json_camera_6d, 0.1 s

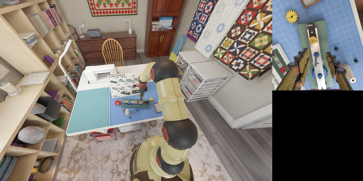R 61 73 999, 0 63 77, -18 76 -63, 42. Camera 988, 0 -64 -77
{"arm": {"position": [0.061, 0.073, 0.999], "rotation": [0.984, 0.136, -0.112, -0.176, 0.761, -0.625], "gripper": 0.042}}

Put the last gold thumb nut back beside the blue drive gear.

{"arm": {"position": [0.025, 0.079, 0.985], "rotation": [0.985, -0.132, 0.110, 0.172, 0.755, -0.633], "gripper": 0.042}}
